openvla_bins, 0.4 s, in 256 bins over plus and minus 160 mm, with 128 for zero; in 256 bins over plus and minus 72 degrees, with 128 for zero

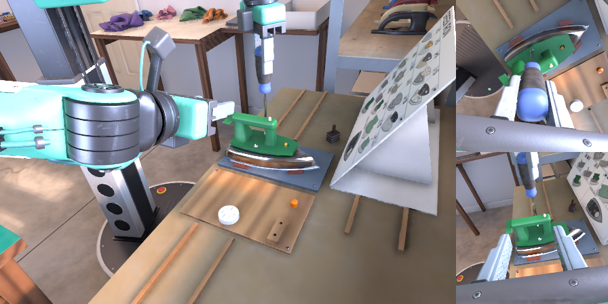R -27 -76 490, 50 -24 83, 86 22 -45, 52. L 75 -183 632, 11 81 58, 32 53 -79, 29. Base. Camera 1254, -11 -81 -58

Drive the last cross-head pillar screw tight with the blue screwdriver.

128 128 128 128 128 128 120 128 131 130 124 94 104 42 128 128 128
